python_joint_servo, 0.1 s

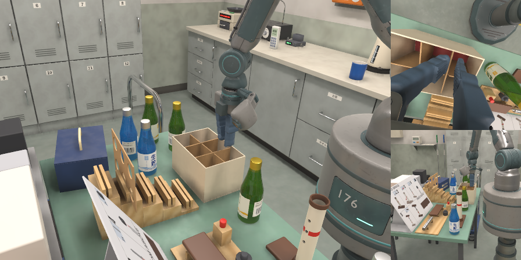R joints 59 34 125 0 21 -54, 254 -371 152, 0 0 -100, 10 100 0, 14. Torso joints 240. Base. Camera 840 244 628, -53 -71 -46, -81 58 3
arm.servo_j([1.030, 0.602, 2.180, 0.008, 0.359, -0.940])
arm.gripper.move(0.014)
torso.move(0.240)
base.move(0.000, 0.000, 0.000)

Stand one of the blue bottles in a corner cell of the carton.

arm.servo_j([1.042, 0.542, 2.219, 0.007, 0.384, -0.949])
